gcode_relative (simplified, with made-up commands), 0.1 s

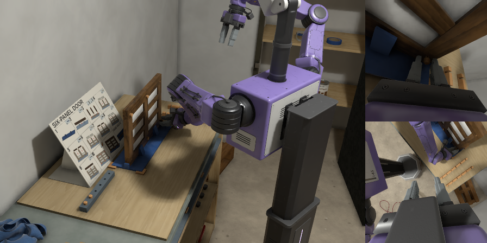R 401 -122 1345, 0 34 -94, 100 0 0, 40. L 643 19 901, 87 21 -44, 43 -75 50, 24. Base. Camera -711 1220 1924, 62 -61 -49, -69 -72 3

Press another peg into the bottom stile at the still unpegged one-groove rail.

T2 G91 G1 X-2.0 Y-1.3 Z-0.6 A-1.1 B2.1 C0.0 S23.8
